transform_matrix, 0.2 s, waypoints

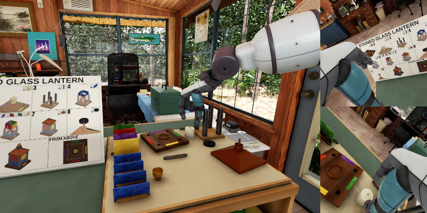R 773 -442 92, 3 0 -100, 100 0 3, 33, tips 22 21 153, 22 95 154, 8 55 93. L 740 171 348, 0 0 -100, -100 0 0, 119, tips 22 14 152, 30 -130 154, 6 -130 154. Base. Camera 319 20 311, 79 -55 -26, -57 -82 0
right matrix: 0.000 0.999 0.032 0.773 1.000 0.000 0.002 -0.442 0.002 0.032 -0.999 0.092; gripper: 0.033; thumb: 0.022 0.021 0.153; index: 0.022 0.095 0.154; middle: 0.008 0.055 0.093
left matrix: 0.000 -1.000 0.000 0.740 -1.000 0.000 0.000 0.171 0.000 0.000 -1.000 0.348; gripper: 0.119; thumb: 0.022 0.014 0.152; index: 0.030 -0.130 0.154; middle: 0.006 -0.130 0.154
base: 0.000 0.000 0.000

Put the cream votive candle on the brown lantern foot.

right matrix: 0.000 0.999 0.033 0.773 1.000 0.000 0.002 -0.442 0.002 0.033 -0.999 0.091; index: 0.021 0.095 0.154; middle: 0.008 0.054 0.093
left matrix: 0.000 -1.000 0.000 0.739 -1.000 0.000 0.000 0.170 0.000 0.000 -1.000 0.348
